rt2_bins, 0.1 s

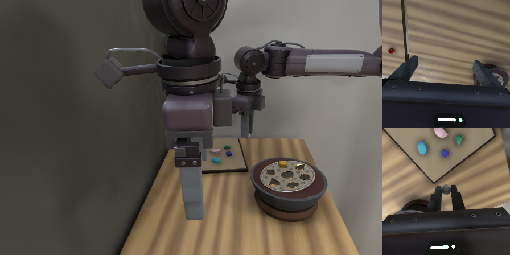R 372 -230 113, 1 -1 -100, -50 -86 0, 18. L 486 194 259, 0 0 -100, 0 -100 0, 110. Base. Camera 458 473 461, 10 -90 -42, -99 -8 -7

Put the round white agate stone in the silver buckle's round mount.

0 118 144 131 128 128 124 255 128 128 128 128 128 128 0 128 128 128
